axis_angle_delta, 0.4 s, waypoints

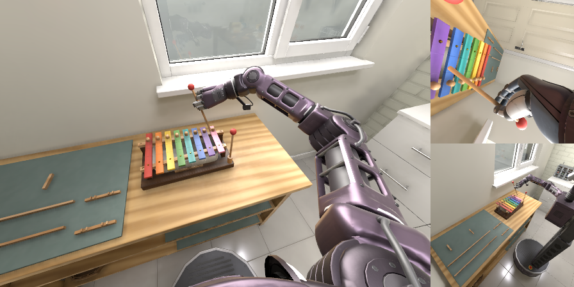R 593 -68 266, 72 48 -50, -54 84 1, 4, tips 13 32 104, 20 48 105, 5 49 105, -8 34 49, -18 34 44. Base. Head -13 47. Camera 129 -20 553, 66 -15 -73, -22 -97 0

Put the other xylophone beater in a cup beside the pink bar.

position: 3.1 -5.6 -0.6; rotation: 0.54 -0.84 0.02 19.1; gripper: 0.0; thumb: 0.1 0.7 -0.2; index: -0.1 -0.4 -0.1; middle: 0.0 -0.3 -0.1; ring: 0.0 0.0 0.1; little: 0.0 0.0 0.0
base: 0.0 0.0 0.0
head: 0.1 0.0
